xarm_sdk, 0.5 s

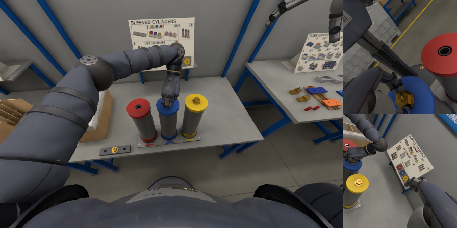R 502 -361 1367, -1 0 -100, 71 70 0, 96, tips 15 -32 111, 21 124 112, 4 125 112, -12 126 109, -30 121 88. L 502 18 1069, 0 0 -100, 98 -22 0, 28, tips 15 -25 124, 24 -69 125, 6 -68 125, -10 -43 56, -22 -42 50. Base. Head 0 55. Camera 123 -1 1505, 57 0 -82, 0 -100 0
right.set_servo_cartesian([501.7, -360.7, 1367.5, -179.7, -0.2, 134.7])
right.set_gripper_position(850)
right.move_thumb(15.4, -32.1, 110.9)
right.move_index(21.3, 124.5, 111.8)
right.move_middle(3.5, 124.8, 112.2)
right.move_ring(-12.0, 126.3, 109.1)
right.move_little(-29.5, 121.4, 87.8)
left.set_servo_cartesian([502.0, 18.2, 1068.8, -180.0, -0.1, 77.3])
left.set_gripper_position(245)
left.move_thumb(14.6, -25.4, 124.0)
left.move_index(24.0, -68.6, 124.8)
left.move_middle(6.5, -67.6, 125.1)
left.move_ring(-9.9, -43.0, 55.8)
left.move_little(-21.6, -41.7, 50.4)
base.move(0.0, 0.0, 0.0)
head.move(-0.1, 55.0)

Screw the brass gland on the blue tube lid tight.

right.set_servo_cartesian([501.5, -359.9, 1367.8, -179.7, -0.2, 134.7])
right.move_thumb(15.3, -32.2, 110.9)
right.move_middle(3.6, 124.9, 112.2)
right.move_ring(-12.0, 126.3, 109.2)
right.move_little(-29.5, 121.6, 87.8)
left.set_servo_cartesian([501.5, 17.8, 1069.5, -180.2, 0.0, 109.5])
left.set_gripper_position(367)
left.move_thumb(15.2, -17.8, 124.2)
left.move_index(24.1, -75.1, 124.8)
left.move_middle(6.5, -75.2, 125.2)
left.move_ring(-9.9, -41.0, 58.3)
left.move_little(-21.6, -40.7, 52.4)
